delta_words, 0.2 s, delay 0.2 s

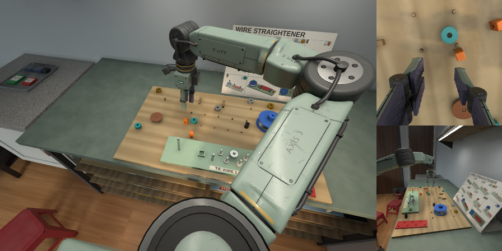R -8 454 492, 0 100 -1, -36 -1 -93, 39. Base. Camera 1316, 0 77 63, 100 0 0

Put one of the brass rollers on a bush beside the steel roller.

R left 63 down 8 away 79 tipaway 1 cw 8 B500500500
